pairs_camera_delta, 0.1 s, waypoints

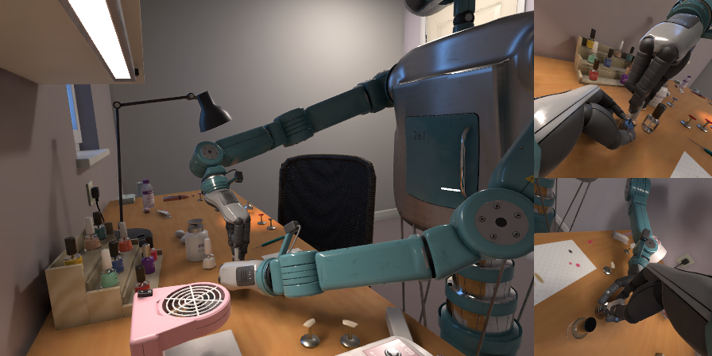R -63 160 694, 5 98 17, 55 11 -83, 5, tips 16 32 125, 16 59 126, 7 45 63. L -60 209 699, -6 31 95, 99 -7 8, 12, tips 15 -28 124, 15 -66 125, 7 -45 63. Camera 339, -5 -98 -17

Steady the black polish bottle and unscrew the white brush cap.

R: position x=+0 y=+1 z=+0 rotation rx=+0.1 ry=+2.4 rz=+0.5 grip=+1 thumb thumb_x=+0 thumb_y=+0 thumb_z=+0 index index_x=+0 index_y=+1 index_z=-1 middle middle_x=+0 middle_y=+0 middle_z=+0 | L: position x=+1 y=+2 z=+1 rotation rx=-0.1 ry=+0.1 rz=-0.1 grip=-12 thumb thumb_x=+2 thumb_y=-23 thumb_z=-8 index index_x=+5 index_y=+24 index_z=-9 middle middle_x=+0 middle_y=+1 middle_z=+0
